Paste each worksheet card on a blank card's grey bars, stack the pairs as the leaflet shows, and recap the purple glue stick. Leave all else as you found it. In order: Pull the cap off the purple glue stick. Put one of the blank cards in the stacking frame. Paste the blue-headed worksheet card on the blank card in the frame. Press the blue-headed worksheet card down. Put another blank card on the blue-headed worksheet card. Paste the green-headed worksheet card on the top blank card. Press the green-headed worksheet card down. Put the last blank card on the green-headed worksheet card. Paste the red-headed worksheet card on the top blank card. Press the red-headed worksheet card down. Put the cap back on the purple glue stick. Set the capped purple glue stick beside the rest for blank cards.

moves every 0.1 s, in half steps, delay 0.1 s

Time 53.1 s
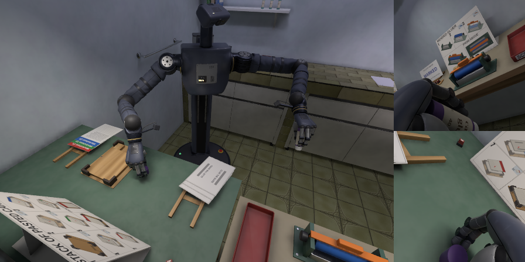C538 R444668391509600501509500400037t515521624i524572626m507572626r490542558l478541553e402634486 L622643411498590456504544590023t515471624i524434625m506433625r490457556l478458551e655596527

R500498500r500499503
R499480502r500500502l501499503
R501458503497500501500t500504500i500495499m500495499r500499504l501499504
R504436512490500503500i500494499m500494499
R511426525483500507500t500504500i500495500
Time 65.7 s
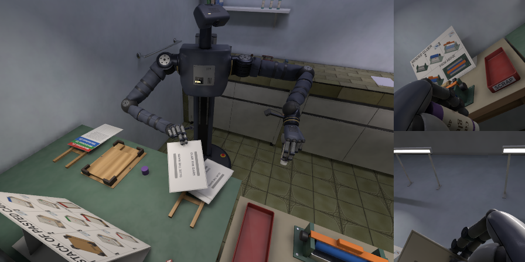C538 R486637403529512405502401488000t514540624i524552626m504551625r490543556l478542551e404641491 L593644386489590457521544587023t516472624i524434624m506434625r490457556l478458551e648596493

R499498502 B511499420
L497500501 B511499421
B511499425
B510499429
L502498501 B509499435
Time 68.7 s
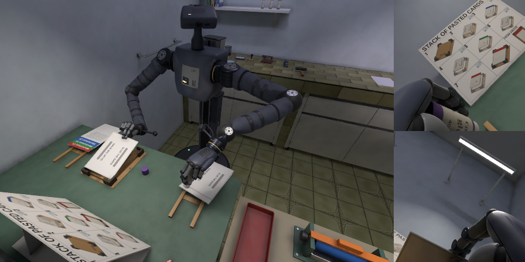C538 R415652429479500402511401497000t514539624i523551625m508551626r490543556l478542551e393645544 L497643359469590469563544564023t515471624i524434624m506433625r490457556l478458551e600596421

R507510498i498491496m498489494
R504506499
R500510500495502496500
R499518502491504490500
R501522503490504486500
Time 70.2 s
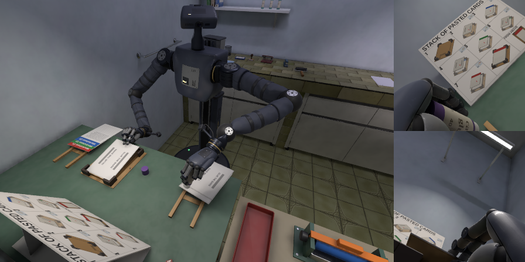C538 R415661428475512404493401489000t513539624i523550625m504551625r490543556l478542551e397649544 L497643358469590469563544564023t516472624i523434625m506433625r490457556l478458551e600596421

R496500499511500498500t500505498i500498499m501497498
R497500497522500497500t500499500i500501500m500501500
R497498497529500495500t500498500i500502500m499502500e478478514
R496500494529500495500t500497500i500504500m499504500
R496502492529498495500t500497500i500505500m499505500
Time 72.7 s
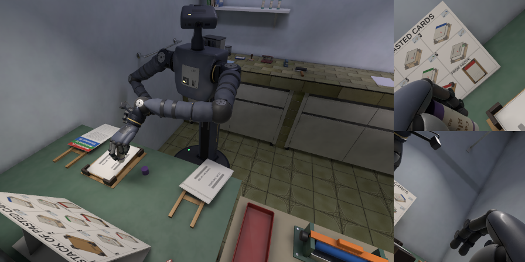C538 R403657469449537422480407469022t515528624i524566625m506565625r490541566l479539560e391636575 L423640388487598483552521583023t515472624i524434625m506433625r490457556l478458551e526598404

R421508566489500507500e486440546 L403502537506492496500t500489497m500505499
R424508563492500506500 L409512537505494497500t500487497i499507498
R430506557492502506500 L417524533503496499500t500485496i499508497m499507498
R445504543494502504500 L429536529
R463504530497500503500 L440542526
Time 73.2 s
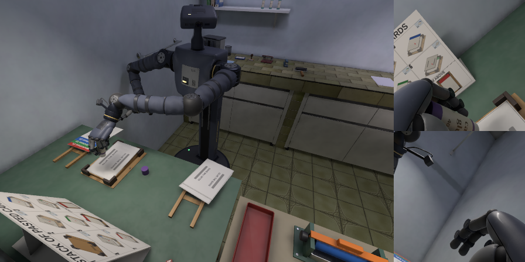C538 R383659486447527420485404477022t515528624i524566625m506565625r490541566l479539560e388621588 L399643398492599487548515587023t514471624i524434625m506433625r490457556l478458551e499599417

R482502515 L456540519t502486496
R494500504 L468530514
L483516507
hold
hold
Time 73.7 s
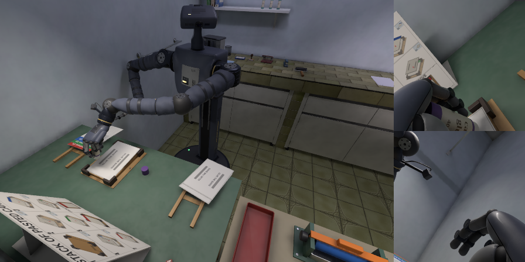C538 R379659488447526419486403478022t515528624i524566625m506565625r490541566l479539560e388619590 L390651402491599487548516587023t514471624i524434624m505433625r490457556l478458551e487603427

L503500499
L503498499
L515482492
L532464486
L557452475e555472449
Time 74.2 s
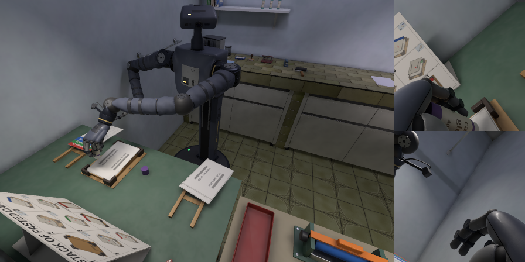C538 R379659488447526420486403478022t515528624i524566625m506565625r490541566l479539560e388619590 L392649401491599487548516586023t514472624i524434624m505434625r490457556l478458551e489603426

L578450469499502502500e576472437
L593462462497504501500e598482434
R505498497t500504500i500497500m500496500 L602480461495506503500e607494439
R517496487503500499500i500496500 L606494460494508504500e617504447
R533492471505500497500t500504500i500496500 L608502461494510504500e620504456
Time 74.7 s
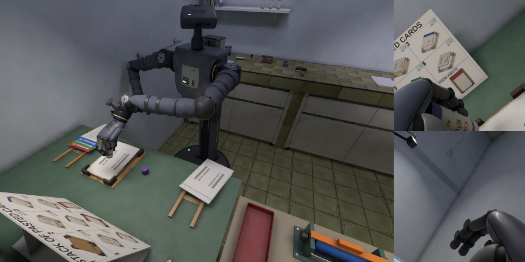C538 R380659488447526420486404478019t515530624i524564625m506563625r490541566l479539560e388619589 L414639391488598484550520584023t514472624i524434624m505434625r490457556l478458551e510598410

R550488453508500494500t500504499i500499500m500499499r500500499l500500499 L609506459492510504500e623508468
R564486442511500493500t501508497i499497499m500496498r500500497l500501498 L608506461492508504500e623508479
R572484436511500491500t500499500i500499500m501500500r500499500l500501500 L608506461494508504500e622504489
R576482433511500491500t500498501m500500501r500500501l500500501 L606506460494508504500e625504498
R576480431513500492500 L606506460492508504500e624502508
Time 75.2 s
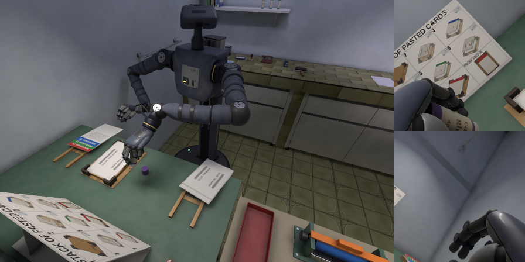C538 R395656474449536422480407470009t515536623i524560625m506560624r490540565l479540559e388627583 L443641380482596478556528578023t514472624i524434624m505434625r490457556l478458551e544599402

R571484427516500491500 L606506460492510504500e621498518
R545488416519500487500 L606506460492510506500e619498528
R514492408524500485500 L606506462492508506500e612496536
R478498408527498484500 L606506462492508504500e608492543
R450504411527498482500 L606506462494508504500e600490549
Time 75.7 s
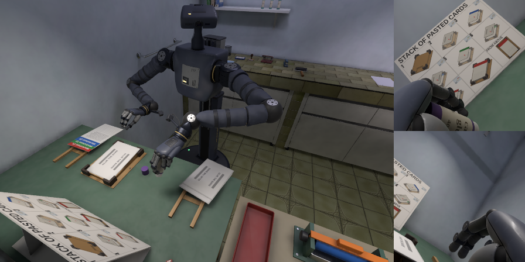C538 R407653451454555431469417454013t515533624i524561625m506560625r490540566l478539560e390640564 L472642369475593472560537571023t514472624i524434624m505434625r490457556l478458551e576599407

R437506413530500481500 L601506463494508504500e589486549
R436504415530500481500e479470432 L593504464494508504500
R440506421527500484500e484468435 L574504470494506504500
R445506431522502484500e490470442 L551502481497504503500
R460518455515502488500e496484461 L526502492
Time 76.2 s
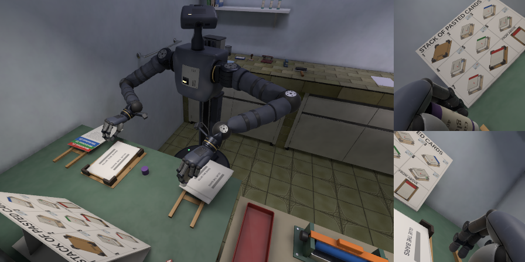C538 R392656429465578447458437435013t515533624i524561625m506560625r490540566l478539560e385634546 L495643360470590469563543564023t514472624i524434624m505434625r490457556l478458551e598596419

R474528476508500494500
R485536493
R494534498
R503522499
R508506496
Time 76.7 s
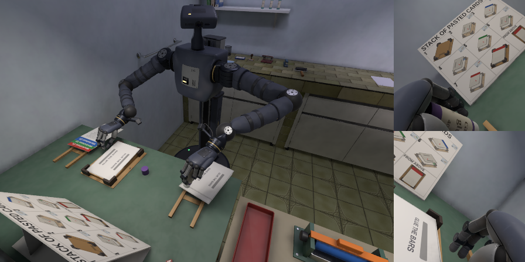C538 R388663424468582452455443432013t515533624i524561625m506560625r490540566l478539560e386634541 L497643359469590469563543564023t514472624i524434624m505434625r490457556l478458551e600595421

R510500497
R510500497
R507500498
R502498501
R495490503
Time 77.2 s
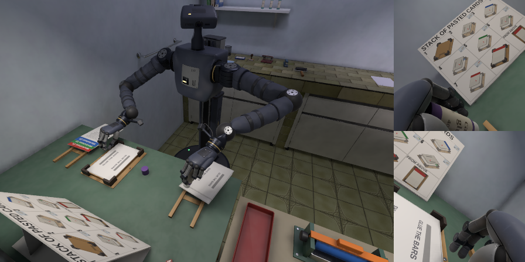C538 R390664423468582452455442432013t515533624i524561625m506560625r490540566l478539560e387635539 L497643359469590469563543564023t514472624i524434624m505434625r490457556l478458551e600595421

R490478505
R492462504
R500452506t500496500i500504500m500504500e487478502 L497498501
R523466533490500505500t500495500i500505500m500505500e492494525 L480498508
R541486565481500513500e503518554 L459498516503498499500
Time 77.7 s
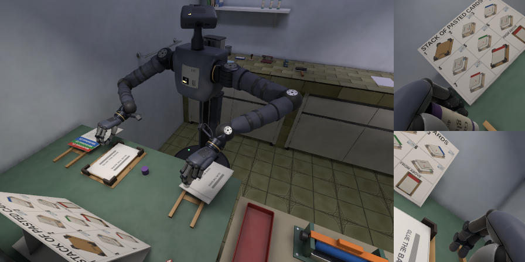C538 R390655425468581451455441432016t515531625i524562625m506562625r490540566l478539560e385632540 L497643359469590469563543564023t514472624i524434624m505434625r490457556l478458551e600595421

R556498584473500516500e512532570 L434496526506494496500t501485496m501507497
R560498592470500519500e519532574 L417492533506492496500
R561500593470500519500e522530573 L406494536506492496500e423516453
R557500593470500519500e522524571 L401494536506492494500
R536502599470500519500e516508577 L401496536508492494500
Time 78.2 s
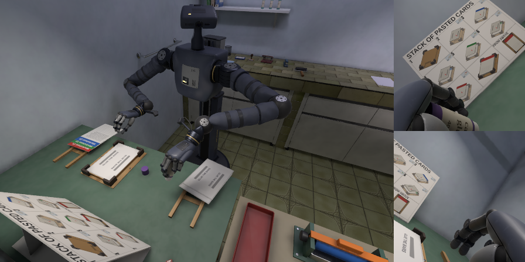C538 R404653447456560434467420450022t515528624i524566625m506565625r490540566l478539560e388638557 L476642367474593472561538570023t514472624i524434624m506434625r490457556l478458551e586598412

R506508601471500518500e509486585 L401490536506492496500
R469512593476500515500e497462583 L401492538506492496500
R438516583483500511500e489442575 L401494538508490494500
R424520574486500510500e489438564 L401496536508490494500
R423520571487500508500 L401494536506492496500
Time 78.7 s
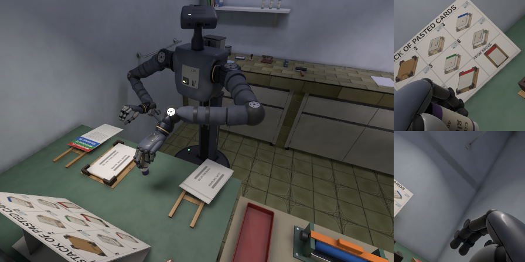C538 R398655471449539423479408468022t515528624i524566625m506565625r490540566l478539560e389632578 L450641377481596478557529577023t514472624i524434624m506434625r490457556l478458551e558600403

R426518570487500508500 L401494538506492496500
R432514564489500509500 L401492538508492494500
R445512549492500506500 L401492536508492496500e386488518
R463508534494500504500 L403494537506492496500
R482504517 L403498537506492496500
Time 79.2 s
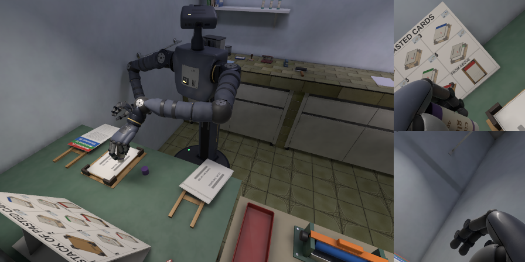C538 R381658487447527420485404477022t515528624i524566625m506565625r490540566l478539560e388620589 L423640388487598483552521583023t514472624i524434624m506434625r490457556l478458551e526599404

L403500537506494496500
R500500500 L410512535505494497500
L420526532503496499500e412504553
L431538529t502485496i499507498m499507497
L440542526500500500500
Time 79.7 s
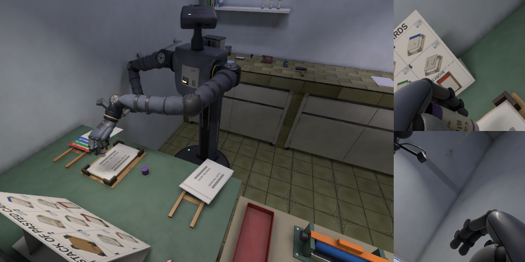C538 R379659488447526420486404478022t515528624i524566625m506565625r490540566l478539560e388619590 L399643398492599487548515586023t514472624i524434624m506434625r490457556l478458551e499599417

L453540520
L466530514
L483516507499500502500t502484495
hold
hold
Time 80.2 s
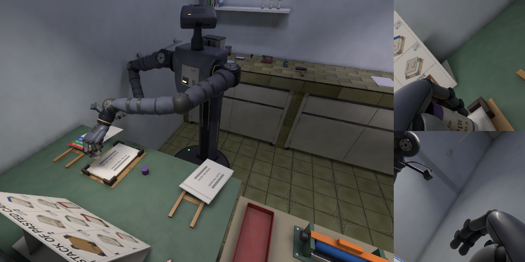C538 R379659488447526420486404478022t515528624i524566625m506565625r490540566l478539560e388619590 L390651402492599488548515587023t515472624i524434624m506434624r490457556l478458551e487603427

L503500499t502483495i499508498m500508497
hold
R499508502496500501500 L501508498499498497500i499509498
R500522506490500505500 L501522498496498494500
R501538511482500509500 L501532498496498494500
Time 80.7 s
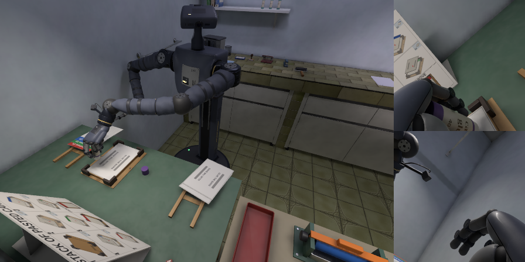C538 R379660489447524419486403480022t515528624i524566625m506565625r490540566l478539560e388620590 L390652402493599487547515587022t515471624i524434625m506434624r490457556l478458551e487603428

R502552513477498513500 L501534498
R501558511474498514500 L501530498499500497500t501484496i498508498m500507498
R499554504477498513500 L503526499
R491540490482498509500 L506518508
R482520473490500505500 L511508523t501486496i499508498
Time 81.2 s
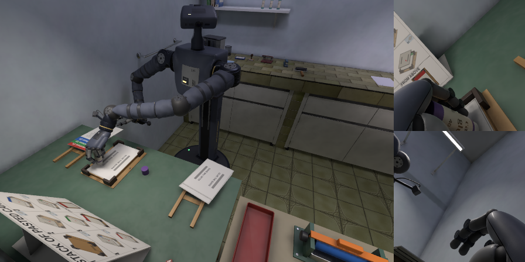C538 R379673491447501415498400500022t515528624i524566625m506565625r490540566l478539560e393636582 L390660401495599484547516587023t515471624i524434625m506433625r490457556l478458551e485607430

R477506463e498516468 L517506537t501487497i499507498m500507498e513500486
R477500463 L523506546t501488497m500506498e517500482
R484500473t500506500i500496500m500495500 L524506553t501489497e516500484
R493500489 L524506553i499506498
Ri500496500m500495500 L524506553m500505498
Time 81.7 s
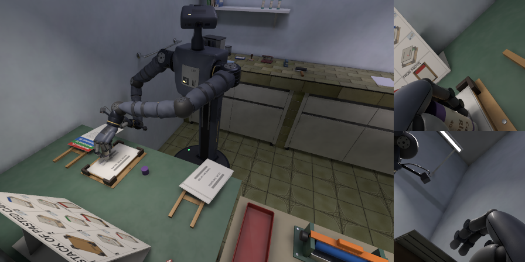C538 R374674483447497416500400503018t515531625i524564625m506563625r490540566l478539560e394641574 L395660412495599484547517587023t515472624i524434625m506434625r490457556l478458551e489607427

Rt500505500i500496500m500495500 L524506553
Rt500505500i500496500m500495500 L520506547t502486496i499507498m500506498
Rt500505500i500496500m500495500 L517506537t502485496i499508498m500507498
Rt500505500i500495500m500495500 L513496525t502484495i499509498m500508498
Rt500505500i500495500m500495500 L506478513t502483495
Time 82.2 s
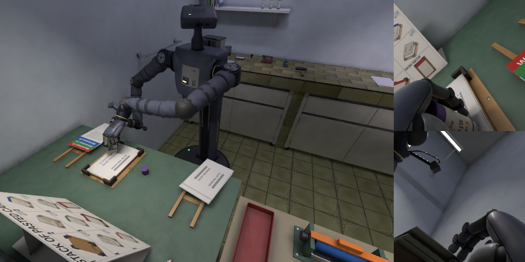C538 R374674483446497416500400503004t515538625i524558625m506556626r490540566l478539560e394641574 L400660423495599484547517587023t515471624i524434624m506433624r490457556l478458551e491609425

Rt500505500i500495500m500495500 L506470487
Rt500501499i500495500m500499499 L515480456t501484496i499508498m500507498e520480477
Rt500509497i499498499m500496497r500500499l500500499 L524496428
Rt501516494i498496498m499493496r500500497l501500497 L530500407t501486496i499507498m500506498
Rt502523491i498494496m499490495 L530500400t501487496
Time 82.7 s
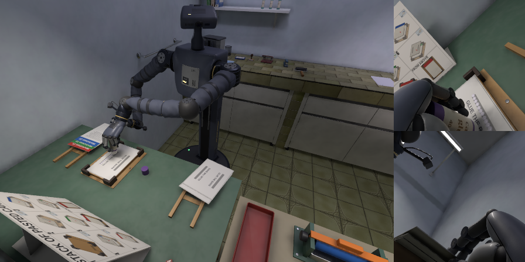C538 R374674483446497416500400503000t515540625i524553625m506553625r490540566l478539560e394641574 L404656413496599485547516587023t515471624i524434625m506433625r490457556l478458551e495605421

Rt502521491i498492496r500500497 L528498404t501489497i499506498m500505498
Rt502520492r500500497l501500497 L524502422
L519508445t501489497e522498486
R503492503r500500497 L510516470t501488497e511498493
R507480511r500500497l500500498 L504522489e500508500
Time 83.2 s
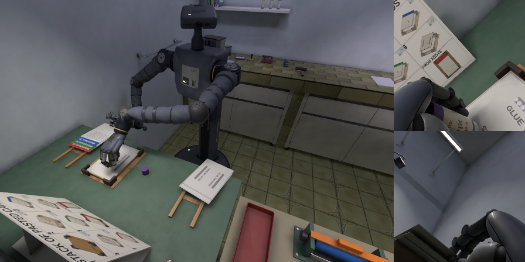C538 R374674483446497416500400503000t515542624i524553625m506553625r490540561l479539555e394641574 L410658393496599485547515587023t515472624i524434624m506433625r490457556l478458551e505606414

R508468513 L506520506t501487496m500506498
R505456510r500501497l500501498 L511510525
R503442503 L517506537t501486496i498507498
R500428494 L522506548t501485496i498508498m500507498
R499424477503500499500r499501498l500501499 L524504553t502484496i498509498
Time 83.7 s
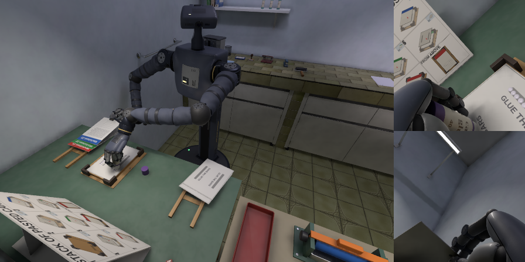C538 R376662485446498416500400503000t515542624i524554625m506553626r490541558l479540553e391634579 L413660397495599484547516587023t515471624i524434624m506433625r490457556l478458551e507607413

R502430452507500498500 L524504555t502483495m500508498
R504438432510500497500 L524506553e505502497
R506444420511502498500t502518492r500502499l500501499 L522506552t502484495e505500497
R506450420511502498500 L520504547t501486496m500507498e503500499
R507456424510500497500 L516504539
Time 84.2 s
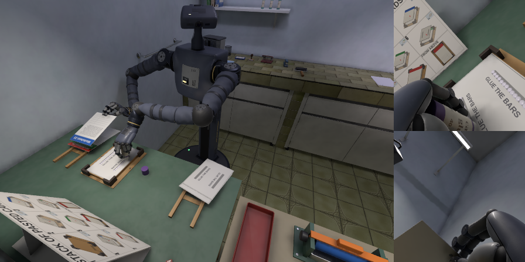C538 R376645469445505416497400495000t515542624i524554625m506553626r490542556l478541551e387628579 L419660411495599484547517587022t515471624i524434625m506433625r490457556l478458551e509608412

R505464436510500497500 L512496527
R503474453508502496500 L506478513t501487497i499508498
R501484471 L511458499
L527448490i499507498m500506498
L545444479t501487496i499506498m500505498
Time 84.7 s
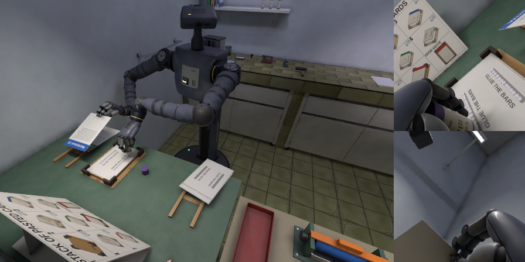C538 R377638456445512418495401489000t515542624i524554625m506553626r490543556l478542551e386630572 L422655414495599485547516587023t515472624i524434625m506434625r490457556l478458551e510606411

L559440469499502502500t501488496e563464471
L571448459497504503500t501489497m500504498e582468469
L581464449495506503500m500505498e601478471
L584480444494508504500t502485496i499507498m500506498e609486478
Rt502518493m499489494e496494499 L584494440494510506500t502484496i499508498m500507498
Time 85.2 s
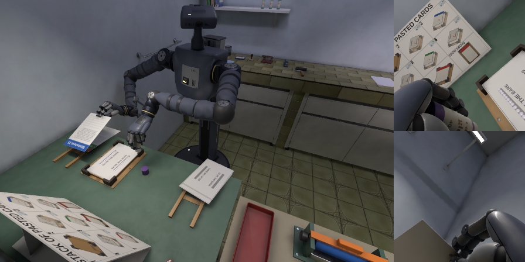C538 R377638456445512417495401489000t515542624i524554625m506553626r490543556l478542551e386630572 L440642404492598482550520584023t515472624i524434625m506433625r490457556l478458551e529599404

L584500438493510508500t502482495i499509498m500508498
L585504436492510506500
R502500501 L584504438492510506500t501484495
L583502437493510508500t501485496m500507497
L584502438493512508500t501487497i498508498m500507498
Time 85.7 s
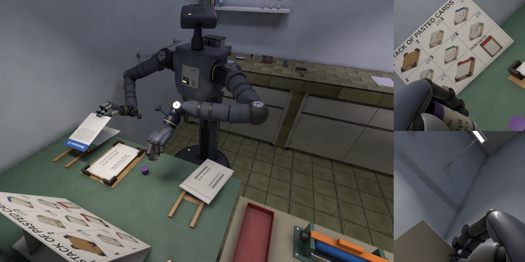C538 R377638456445512417495401489000t514542624i524554625m504553626r490543556l478542551e385629571 L462642386484596476556529578022t515471624i524434625m506433625r490457556l478458551e561599403

L585502436491512508500t501488497i498507498m500506498e607488539
L584502438491510508500t501488497i499506498m500505498
L584502438493510508500t501489497
L582504439494510506500i499505499m500504499
L577504442494510506500
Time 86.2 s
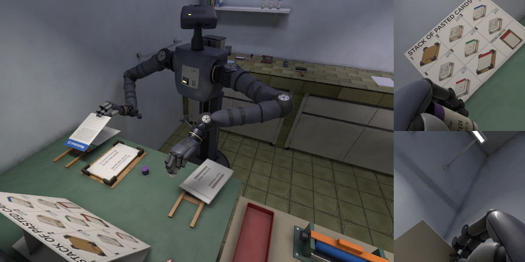C538 R377638456445512417495401489000t514542624i524554625m504553626r490543556l478542551e385629571 L485643369475592471561538569023t515472624i524435625m506434625r490457556l478458551e589597413

L563502452494508506500
L548500464494506504500i499506498m500505498
L529500478
L511500491499500502500
hold
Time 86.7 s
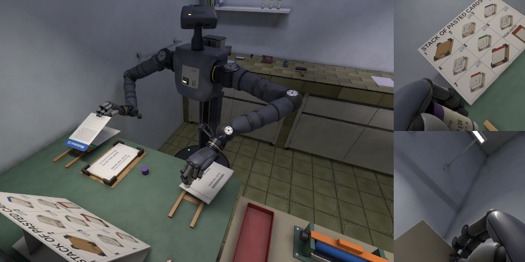C538 R377638456445512417495401489000t514542624i524554625m504553626r490543556l478542551e385629571 L498643359470590469564543564023t515472624i524434625m506434625r490457556l478458551e600596421

Lt501487497i499507498m500505498
Lm500506498
hold
hold
L497500501
hold
